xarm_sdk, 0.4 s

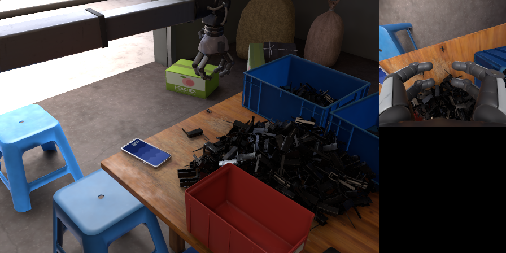R 138 986 645, 0 0 -100, 25 97 0, 32, tips 18 -24 131, 18 24 130, -18 24 131, -18 -24 131. Camera 910 156 1185, -61 57 -55, 68 73 0
arm.set_servo_cartesian([137.9, 985.7, 645.3, -179.9, 0.2, 165.4])
arm.set_gripper_position(216)
arm.move_thumb(18.4, -24.3, 130.7)
arm.move_index(18.4, 23.8, 130.5)
arm.move_middle(-18.4, 23.8, 130.5)
arm.move_ring(-18.4, -24.0, 130.6)

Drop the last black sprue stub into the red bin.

arm.set_servo_cartesian([138.0, 985.6, 598.3, -179.9, 0.3, 165.4])
arm.set_gripper_position(215)
arm.move_thumb(18.4, -24.7, 130.6)
arm.move_index(18.4, 24.1, 130.5)
arm.move_middle(-18.4, 23.7, 130.5)
arm.move_ring(-18.4, -23.4, 130.5)
